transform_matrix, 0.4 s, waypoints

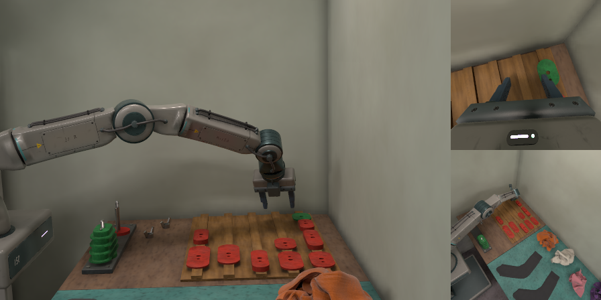R 788 294 62, 15 55 -82, 98 -19 5, 65. Base. Camera 655 -1321 478, -1 99 -16, 100 0 -3
matrix: 0.130 0.980 0.153 0.788 0.813 -0.193 0.549 0.294 0.568 0.053 -0.822 0.062; gripper: 0.065
base: 0.000 0.000 0.000

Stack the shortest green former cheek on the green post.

matrix: 0.141 0.974 0.179 0.803 0.804 -0.218 0.553 0.300 0.577 0.066 -0.814 0.056
